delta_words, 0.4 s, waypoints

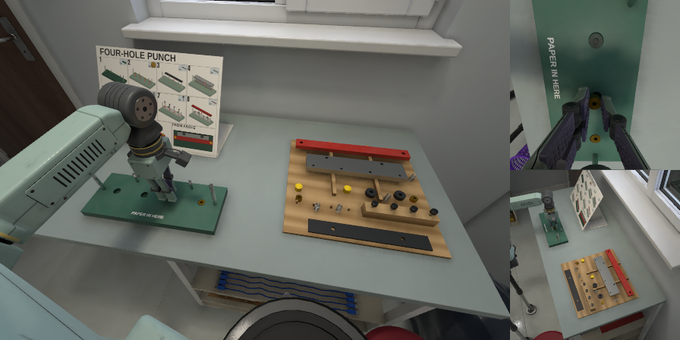R -220 450 348, 0 100 0, 16 0 99, 15. Base. Camera 505, 0 73 69, 100 0 0

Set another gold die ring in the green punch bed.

R down 3 away 1 tipaway 0 close 6 B500500500
